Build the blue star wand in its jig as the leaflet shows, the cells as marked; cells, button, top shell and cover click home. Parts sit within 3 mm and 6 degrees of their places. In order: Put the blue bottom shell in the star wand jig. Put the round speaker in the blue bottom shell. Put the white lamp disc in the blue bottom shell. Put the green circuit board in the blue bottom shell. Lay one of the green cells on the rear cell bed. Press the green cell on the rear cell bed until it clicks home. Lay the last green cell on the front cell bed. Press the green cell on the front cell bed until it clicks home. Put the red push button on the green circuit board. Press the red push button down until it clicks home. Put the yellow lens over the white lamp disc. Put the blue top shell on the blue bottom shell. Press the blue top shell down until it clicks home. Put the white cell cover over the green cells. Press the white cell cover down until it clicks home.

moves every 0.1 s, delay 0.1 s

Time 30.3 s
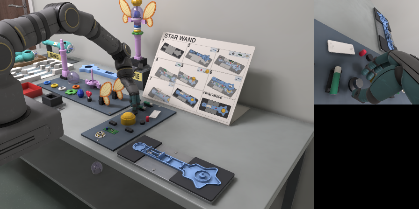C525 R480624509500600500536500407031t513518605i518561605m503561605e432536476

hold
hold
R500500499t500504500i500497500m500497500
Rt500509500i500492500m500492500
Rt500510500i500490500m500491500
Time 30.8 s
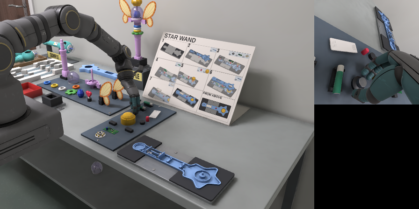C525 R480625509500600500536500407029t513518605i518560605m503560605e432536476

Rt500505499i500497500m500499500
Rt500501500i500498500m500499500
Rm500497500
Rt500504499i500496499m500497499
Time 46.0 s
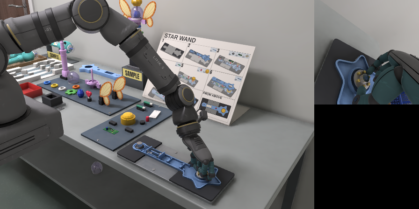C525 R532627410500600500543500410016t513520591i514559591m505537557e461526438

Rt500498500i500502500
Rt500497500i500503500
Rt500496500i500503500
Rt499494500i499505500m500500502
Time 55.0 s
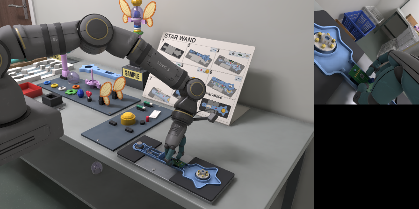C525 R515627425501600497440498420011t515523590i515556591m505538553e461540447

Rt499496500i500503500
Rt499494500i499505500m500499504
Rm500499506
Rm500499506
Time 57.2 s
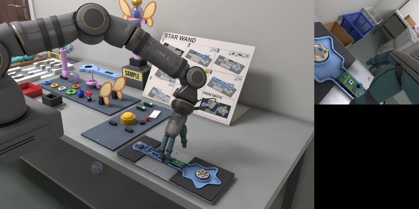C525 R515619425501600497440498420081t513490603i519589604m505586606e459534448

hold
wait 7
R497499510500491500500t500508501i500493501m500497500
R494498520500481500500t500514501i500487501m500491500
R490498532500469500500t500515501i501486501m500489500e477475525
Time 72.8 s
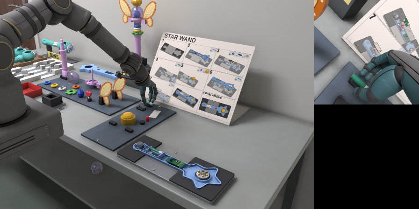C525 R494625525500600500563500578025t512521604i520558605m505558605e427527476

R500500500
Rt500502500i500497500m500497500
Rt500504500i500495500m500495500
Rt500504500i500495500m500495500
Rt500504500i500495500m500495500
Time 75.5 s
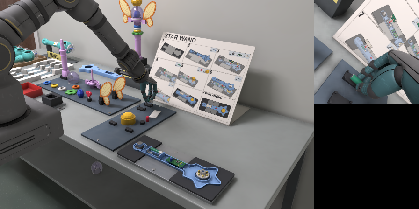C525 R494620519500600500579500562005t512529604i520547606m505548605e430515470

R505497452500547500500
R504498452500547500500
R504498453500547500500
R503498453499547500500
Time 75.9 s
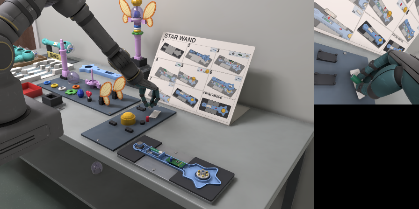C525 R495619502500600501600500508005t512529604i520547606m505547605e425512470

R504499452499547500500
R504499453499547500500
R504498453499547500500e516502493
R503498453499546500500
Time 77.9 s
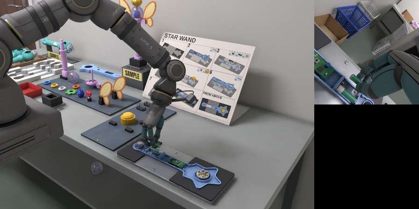C525 R499616435500600500437500422005t512529604i521546606m506548605e452521453

R499507500500504500500
R499514500500508500500
R499516500500508500500
R500513500e507510496
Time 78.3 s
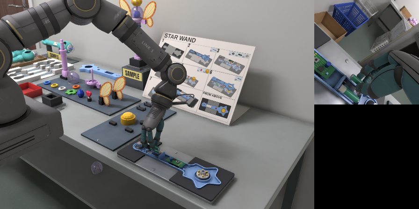C525 R499619435500600500433500426005t512529604i521546606m506548605e453522452

R500507500
hold
Rt503512496i498494498m499495498
R500500500
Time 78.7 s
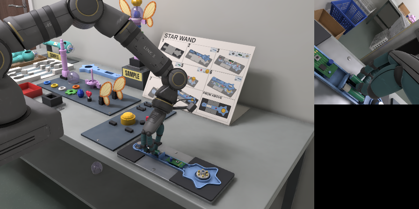C525 R499622435500600500431500427005t513529604i521546606m506548605e455525451

hold
hold
hold
Rt501506498i499496499m500498499
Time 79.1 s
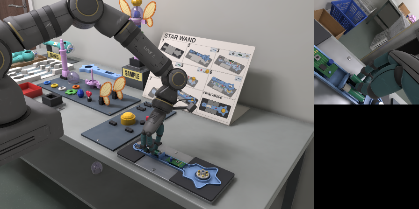C525 R499622435500600500431500427005t513530604i521547606m505548605e455525451

Rt499500500i500499500m501500500
Rt500499500i500501500m500501500
Rt500499500i500502500m500502500
Rt500498500i500503500m499502500
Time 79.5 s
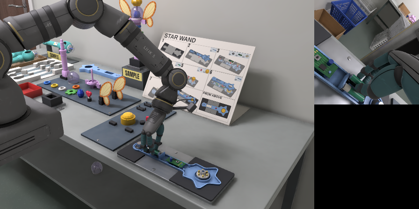C525 R499622435500600500431500427008t513528605i521548606m506549605e455525451

Rt500497500i500503500m500503500
Rt500496500i500506499m500504500
Rt500495500i499504499
hold
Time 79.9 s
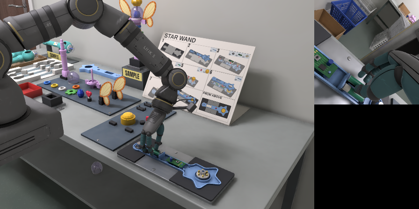C525 R499622435500600500431500427016t513525604i520553605m505553605e455525451

Rt500496500
R502497502t500497500
R505492506t500499500
R507491508t500502500
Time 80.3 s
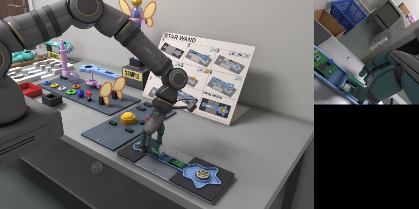C525 R500621435500600500431500427020t513522604i520554605m505554605e455525451

R507495509
R505501506
R503504504t500501500
R502506501
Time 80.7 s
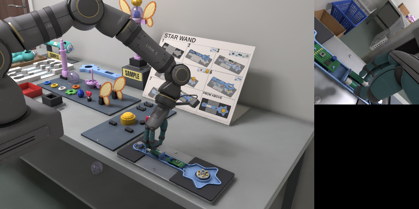C525 R502620438500600500431500427018t513524604i520554605m505554605e455526452

R501507500
R500508500
R500510500m500501500
R500510500
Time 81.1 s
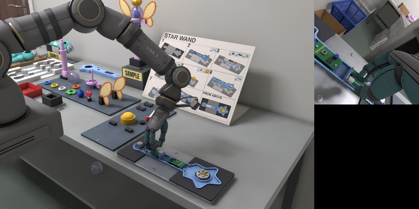C525 R502622438500600500431500427017t513524604i520555605m505553605e456528452

hold
R501507501
Ri501500501m500503502
hold
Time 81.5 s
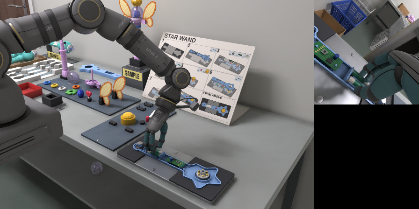C525 R502622438500600499431499427017t513524604i520554605m505552604e456529452

Rm500504502
hold
Rm500504503
R500501504501498500500i500499500
R499490509501494500500m500505503
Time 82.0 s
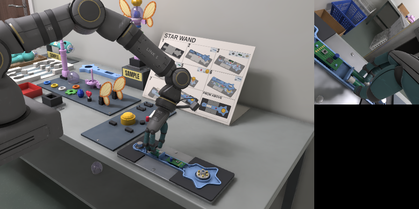C525 R502622438500600499431499427017t513524604i520555606m505553604e456529452

R496484523501483500500t500496501i500503500m500510503
R492484541500470500500t500496500i500504499m500507500
R488490555500459500500m500502499
R487494561500455500500i500502500m500498499
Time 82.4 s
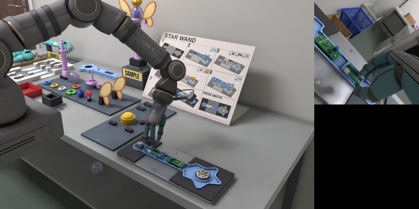C525 R501618445500600500446500416025t513521605i520557606m505561607e451524456

R487495562500454500500m500498499
R487495562500454500500m500498499
R487495562500454500500
R487495561500454500500
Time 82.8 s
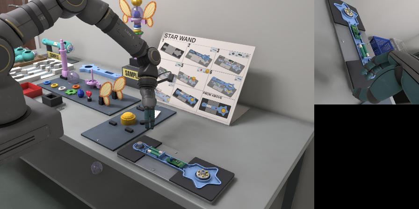C525 R496616468500600500501500400026t513520604i521559606m505559605e439520466

R488495555501459500500e477492510
R491497544501467500500e484494506
R495498528501479500500e491496503
R498499514500489500500
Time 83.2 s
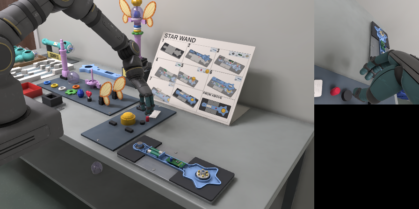C525 R492614489500600500554500416026t513520604i521559606m505559605e430517471

hold
hold
hold
R503508501
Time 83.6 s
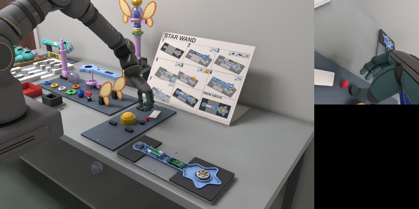C525 R491614492500600500559500419026t513520604i521559606m505559605e429517471

R506517503
R506523504
R505524502
R502520501
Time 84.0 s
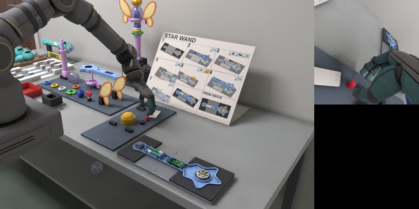C525 R493621493500600500559500419026t513520604i521559606m505559605e431523473

R501516500
hold
hold
hold
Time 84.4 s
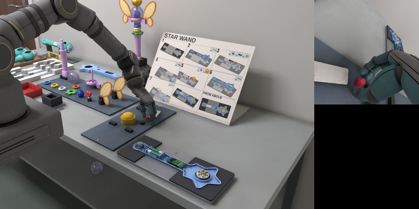C525 R493625493500600500559500419026t513520604i521559606m505559605e432526474

Rt500502500i499496500m500498500
Rt500504500i499494500m500495500
Ri500494499
Rt500504500i500494499m500495500
Rt500503500i500495500m500495500
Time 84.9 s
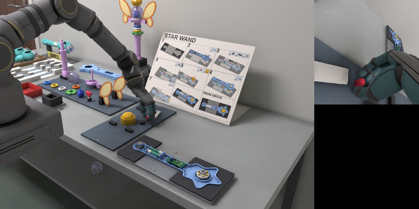C525 R493625493500600500559500419018t513524604i520553605m505554605e432526474

Rt500503500m500495500
Rt500503500i500496500m500495500
Rt500504500i500495500m500495500
Rt500504500i500495500m500495500
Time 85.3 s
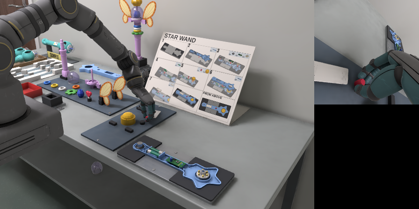C525 R493625493500600500559500419009t513527604i520548605m505548605e432526474

Rt500501500i500499500m500499500
Rt500505499i499498499m500499499
Rt501508497i499498498m500498498
hold
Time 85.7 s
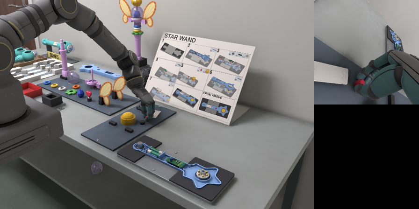C525 R493625493500600500559500419008t513527605i520547606m505547606e432526474

Rt501508498i499495499m500495498
hold
hold
hold
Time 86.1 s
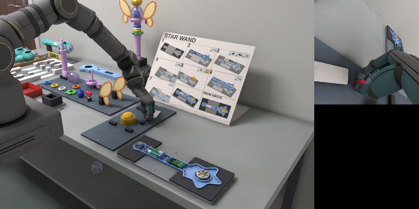C525 R493625493500600500559500419006t513528604i520547606m506546605e432526474

hold
R501490495500498500500
R504481489500493500500
R511479473500482499500
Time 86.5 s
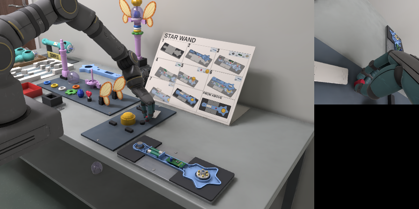C525 R493625492500600500560500420006t513528605i520546606m506546605e432525474

R517486457500472499500
R520492445500465500500
R520495442500463501500
R519496442500463500500
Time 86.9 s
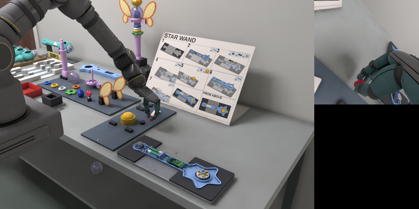C525 R499619477501600500584499446006t513528605i520546606m506546605e429511467

R519497443500463500500
R518497443500463501500
R519495444500463501500
R520493445501462500500e523542509
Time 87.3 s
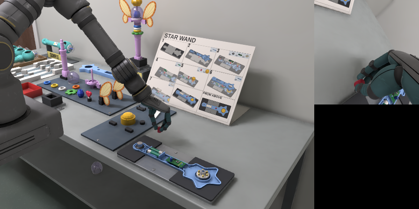C525 R506618455499600499599501490006t513528605i520546606m506546605e427518472

R522493445501462499500e541535493
R521494445501462500500e553528477
R520495447501464500500e555521466
R515497456501471500500e546517465
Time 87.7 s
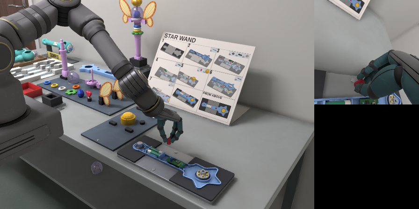C525 R512616437500600499595500531006t513528605i520546606m506546605e439527470

R511498468501479500500
R505499483500488500500
R502499493
hold
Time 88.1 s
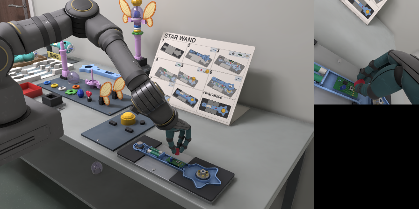C525 R517615424500600500581500559006t513528605i520546606m506546605e452532459

hold
Rm499497499
hold
hold
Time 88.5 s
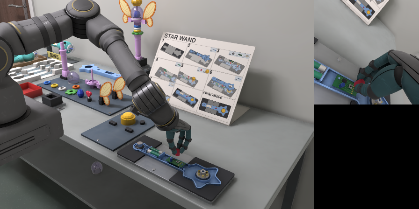C525 R517615424500600500581500559006t513528605i520546606m506546605e452532459

R500499501
Rt500505499i500497499m500498499
R500500501
Rt500506498
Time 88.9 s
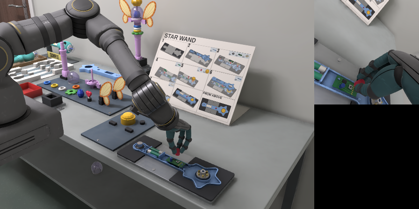C525 R517615424500600500581500559006t513528605i520546606m505547606e452532459

hold
hold
R500508500
R500515500
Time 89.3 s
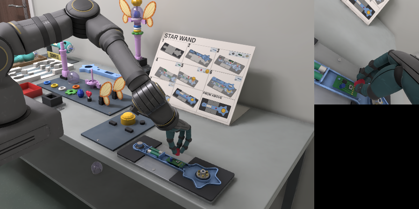C525 R517615424500600500581500559006t512528604i521546606m505547606e452532459

R500518500
R501514500
R500508500
hold
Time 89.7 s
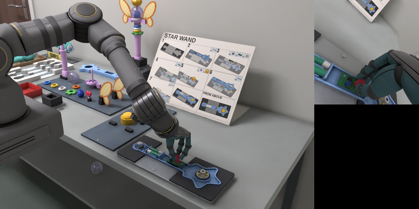C525 R517621424500600500581500559006t512528604i521546606m505547606e453535458

hold
Rt501503499i499498499m500498499
Rt500499500i500499500m500499500
Ri500501500m500501500
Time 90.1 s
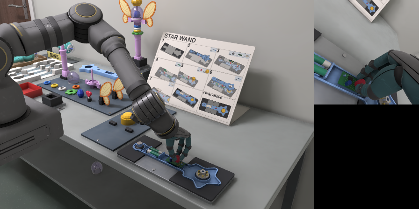C525 R517621424500600500581500559007t512527604i520546606m505547605e453535458

Rt500499500i500502500m500502500
Rt500498500i500503500m500503500
Rt500497500i500504500m500504500
Rt500493500i500511500m500510500
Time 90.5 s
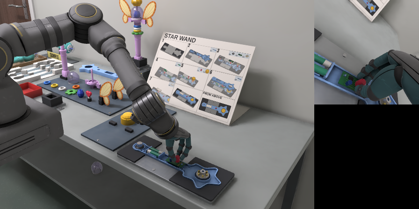C525 R516621424500600500581500559011t512525604i521548606m505549606e453535458

Rt501495500i500509500m500508500
Rt501498500
hold
hold
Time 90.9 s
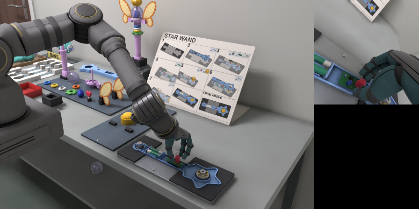C525 R517621424500600500581500559024t513521604i521558606m505558606e453535458

hold
R501495501
R503487502
R507484504
R511490507e499499501
R511498508e500503501
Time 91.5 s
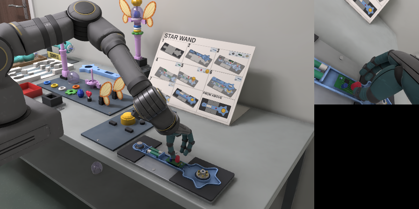C525 R518617425500600500581500559024t513521604i521558606m505558606e453533458

R507504505e501507501
R503506502e501505500
R500508500
R500510500
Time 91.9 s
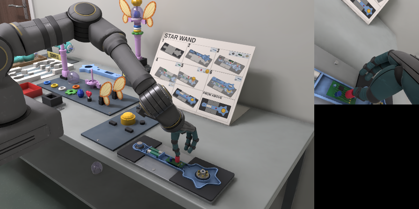C525 R521618427500600500581500559024t513521604i521558606m505558606e453535458

R500513500
R500514500t499499501
hold
R502501500500500500500t498498501
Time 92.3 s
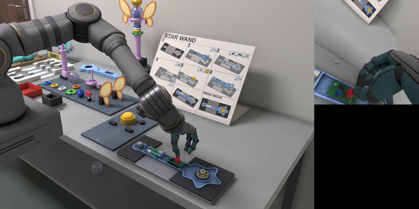C525 R520618426500600499581501559023t514522604i521558606m505558606e453535458

hold
Rt498497501
R500502500t498498501
hold
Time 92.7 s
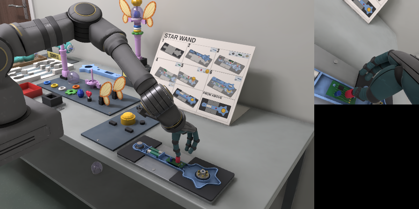C525 R521618426499600499581501558025t513521605i521558606m505558606e453534458

hold
R500504500
R500507500
R500509500
R500511500t497499500
R500513500
